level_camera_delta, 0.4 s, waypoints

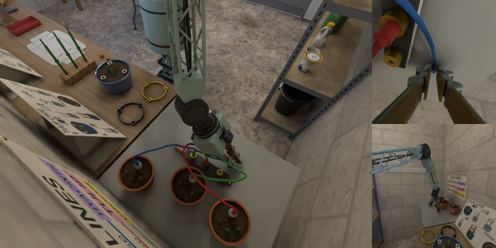R 196 702 241, 55 81 -22, 37 0 93, 13. Camera 734, -1 86 52, 100 1 0

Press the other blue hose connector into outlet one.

R496445499483472545487
